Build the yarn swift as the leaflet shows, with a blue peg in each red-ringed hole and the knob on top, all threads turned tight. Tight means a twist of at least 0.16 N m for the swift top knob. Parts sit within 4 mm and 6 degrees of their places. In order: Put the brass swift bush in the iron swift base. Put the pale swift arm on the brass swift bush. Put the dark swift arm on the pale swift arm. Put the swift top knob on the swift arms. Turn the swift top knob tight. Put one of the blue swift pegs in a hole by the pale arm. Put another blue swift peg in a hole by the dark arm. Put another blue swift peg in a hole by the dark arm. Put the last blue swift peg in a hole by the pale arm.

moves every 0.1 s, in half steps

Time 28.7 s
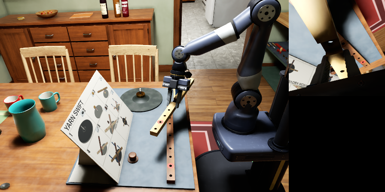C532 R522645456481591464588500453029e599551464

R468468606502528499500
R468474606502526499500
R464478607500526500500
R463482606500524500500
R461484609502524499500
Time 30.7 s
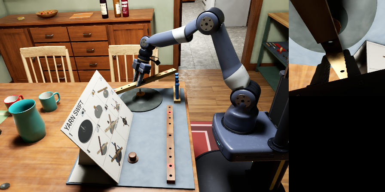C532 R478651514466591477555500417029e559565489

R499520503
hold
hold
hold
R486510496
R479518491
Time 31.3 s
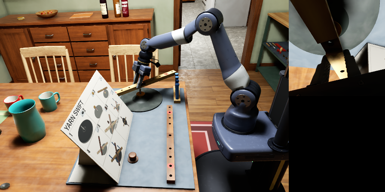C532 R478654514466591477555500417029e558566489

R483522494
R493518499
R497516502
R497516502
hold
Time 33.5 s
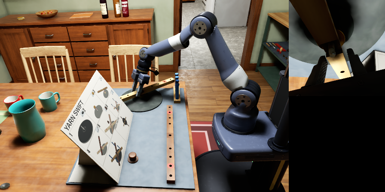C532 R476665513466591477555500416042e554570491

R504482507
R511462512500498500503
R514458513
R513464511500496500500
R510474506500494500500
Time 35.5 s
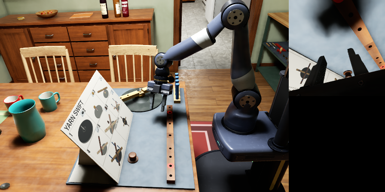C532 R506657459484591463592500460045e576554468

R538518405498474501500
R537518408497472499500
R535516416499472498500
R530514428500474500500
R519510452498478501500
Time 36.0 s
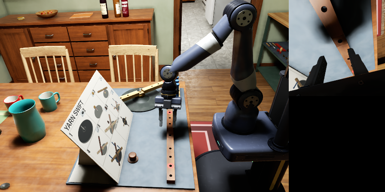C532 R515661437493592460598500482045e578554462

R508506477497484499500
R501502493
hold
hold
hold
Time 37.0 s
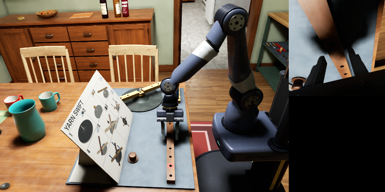C532 R518672427497591459600500493045e570556459

R498532488
R499518494
R497508499
hold
R497502502500500500460
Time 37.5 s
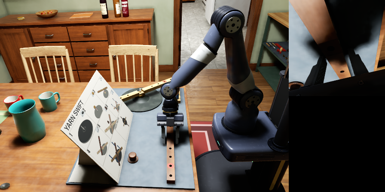C532 R518675425497591459600500493045e566558458

R497502502500500500460
R497502502500500500460
R497502502500500500465
R498502501
hold
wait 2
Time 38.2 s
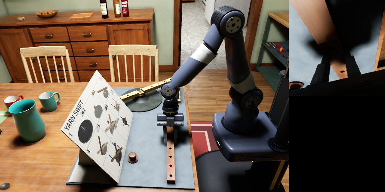C532 R518675426497591459600500493029e566558458

R497478502
R498456504499504498500
R497450511500518500500
R495452519500530500500
R496454530500536500500
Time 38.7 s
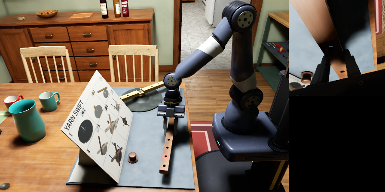C532 R518664428490591460597500477029e577554460

R497458539500538500500
R497464548500538500500
R497466552499538498500
R495466556499538498500
R494468559502538499500
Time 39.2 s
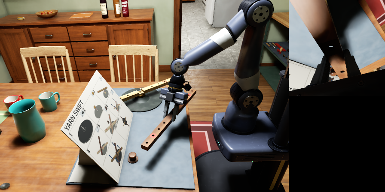C532 R518654440478591465584499446029e592551463

R493470561502538499500
R493472561500536500500
R492472564500536500500
R491472565502538499500
R487476567502538499500
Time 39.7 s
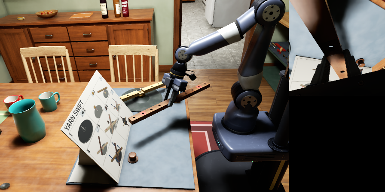C532 R516645459466591477556500417029e602551463

R486478568500536500500
R484478569500536500500
R482480570500538500500
R480482571502538499500
R478484570502538499500
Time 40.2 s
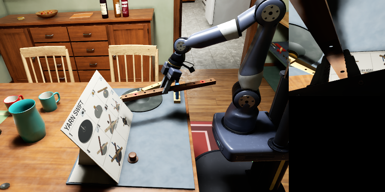C532 R513639478460591490523500403029e604551463

R477488568500538500500
R474490568500538500500
R471492567500538500500
R468494566500538500500
R465500564502536499500
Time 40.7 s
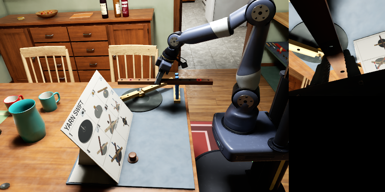C532 R507637494459591503490499400029e597551465

R463502560502536499500
R460504559500538500500
R459508558500538500500
R454514556500538500500
R453516552500536500500
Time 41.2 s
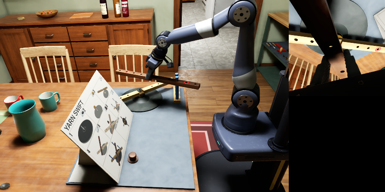C532 R496638510463591518456500410029e584553471

R451520548500538500500
R449526545500538500500
R449532540500538500500
R451536535500536500500
R461538524500532500500
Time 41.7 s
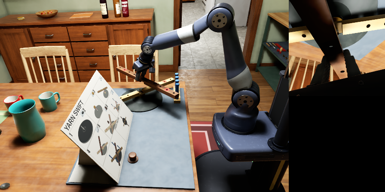C532 R483646523473591531425500434029e566559477

R470536517500526500500
R482528508500518500500
R490522506500510500500
R495524503500506500500
R497530502
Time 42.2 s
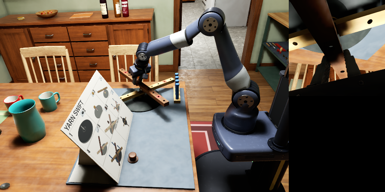C532 R479653524477591535416500445029e558563479

R498522501499502498500
hold
hold
R493514508
R490528515
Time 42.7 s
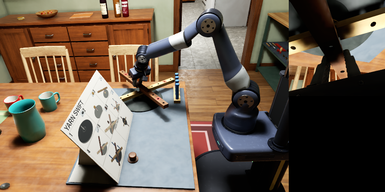C532 R479656525478591535416500445029e557564480

R491528512
R494520506
R497516502
R499516503
R498514504
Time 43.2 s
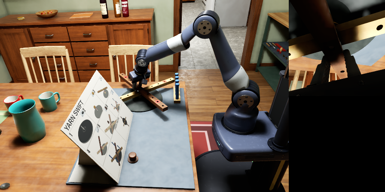C532 R478661526478591535416500445029e554566481

hold
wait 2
R498504504
R498506504500502500500
R498512504
R497516502
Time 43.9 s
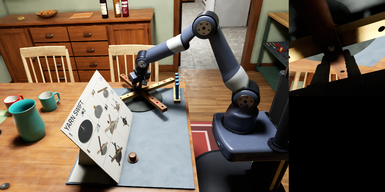C532 R478663526478591535416500446030e553567482

R498516501
R498516501
R498510501
R497506502
hold
hold
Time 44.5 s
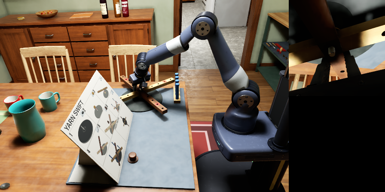C532 R478665526478591535416500446029e552567482

R497504502499500498513
hold
hold
hold
hold
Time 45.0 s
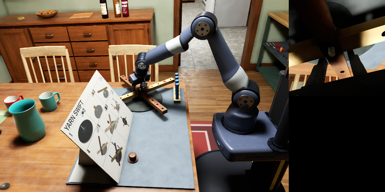C532 R478665526479591535416501446042e552568482

hold
hold
hold
hold
hold
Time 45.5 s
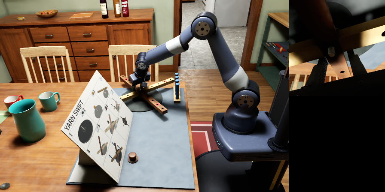C532 R478665526479591535416501446042e552568482

R502484495
R507464487498500501507
R508460486
R507468487500498500500
R504478486499494498500
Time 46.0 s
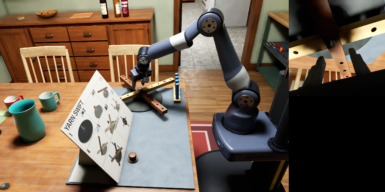C532 R481656522478591534416500445049e557564479

R500484484496492498500
R500490484496492498500
R500492479496492498500
R501492461495486496500
R501490437494480494500
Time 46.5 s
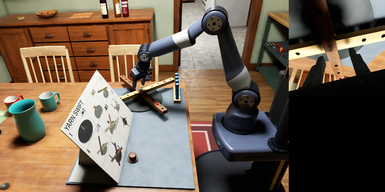C532 R481653515477593529422500438049e561561476

R503496416494476494500
R501502401492474493500
R499508393491472492500
R500510394493474492500
R500512394493474492500
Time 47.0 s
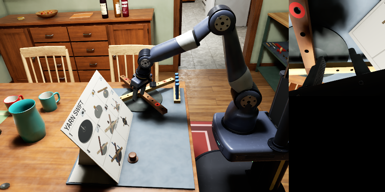C532 R482653488477596518439500421049e564559469

R500514394493476492500
R499516397495476491500
R498516395495476491500
R498516398495476491500
R499516397495476491500
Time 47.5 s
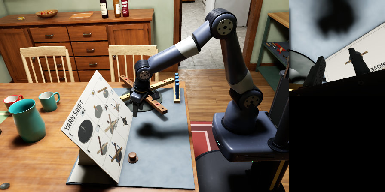C532 R482657456482598508461501408049e561560460

R499516397495476491500
R501518396495476491500
R499516397495474491500
R499516397496474489500
R500518394498472488500
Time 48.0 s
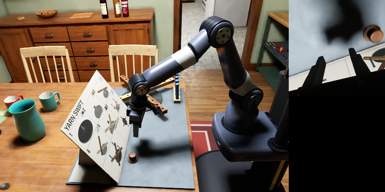C532 R483661427491600502484500401049e555565450

R500518399499472489500
R500516410499472489500
R500514427499472489500
R499510454498478492500
R499506478499486494500
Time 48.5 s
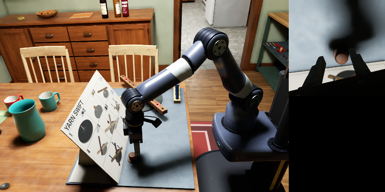C532 R483664408499600500508500400049e548571440

R496502493
R496502498499498498500
hold
R497502502
R494504501
R481514499
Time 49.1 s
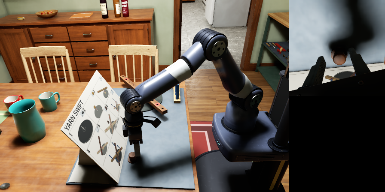C532 R483664407500600500510500400049e548572439

R469524499
R471534498
R478540498501500502500
R486538499
R494532501
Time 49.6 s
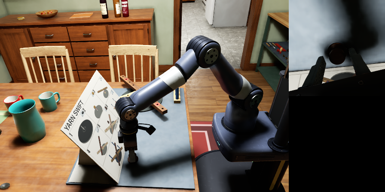C532 R478672406500600500510500400049e542578437

R498518501
R497506499
hold
R496502500500500500460
R497502502500500500460
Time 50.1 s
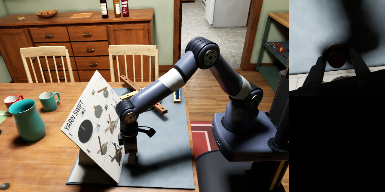C532 R478674406500600500510500400048e541579437

R497502502499500498460
R498502501499500498461
R497504499500500500500
hold
hold
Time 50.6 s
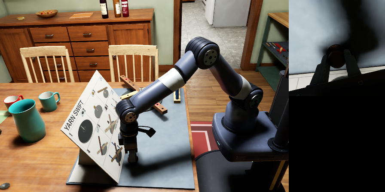C532 R478674407500600500510500401030e541579437

hold
R496482500500498500500
R497464502
R498464504500496500500
R496476505500496500500
R495482507500494500500
